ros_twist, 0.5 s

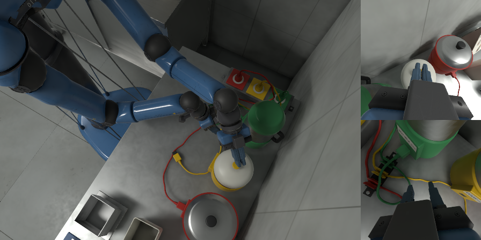R 613 -72 63, 50 0 -87, 45 -86 25, 40. L 719 -235 256, 44 -60 -67, -81 -59 0, 7. Base. Camera 609 -449 1174, -12 31 -94, 96 28 -4

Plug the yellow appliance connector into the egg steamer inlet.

right_twist: {linear: {x: -0.102, y: -0.135, z: 0.001}, angular: {x: -0.39, y: 0.05, z: 1.44}}
right_gripper: {position: 0.037}
left_twist: {linear: {x: -0.003, y: -0.008, z: -0.010}, angular: {x: -0.04, y: -0.03, z: 0.01}}
left_gripper: {position: 0.008}
cmd_vel: {linear: {x: 0.000, y: 0.000}, angular: {z: 0.000}}
